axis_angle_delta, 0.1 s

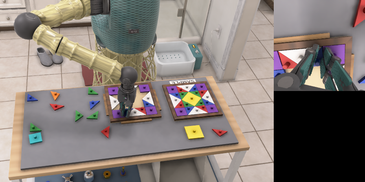R 655 -111 887, 0 -1 -100, -38 -93 1, 16. Base. Camera 1800 -341 2124, -71 17 -68, 18 98 6

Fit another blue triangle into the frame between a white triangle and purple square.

position: 0.0 0.0 0.0; gripper: 2.7
base: 0.0 0.0 0.0
